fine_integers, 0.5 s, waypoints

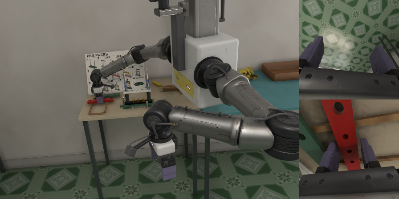R 408 -686 786, -1 0 -100, 25 97 0, 45. L 340 420 1050, 0 0 -100, 0 -100 0, 94. Base. Camera 545 1091 1628, -23 -86 -45, -95 30 -8
40776,-68558,78625,-3947,-31104,22,4477,34034,42002,104971,-31414,-9,-1,9400,0,0,0

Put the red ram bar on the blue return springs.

40746,-68551,77657,-3944,-31191,-5,477,34041,41991,104965,-31417,-9,-1,9400,-6,0,2
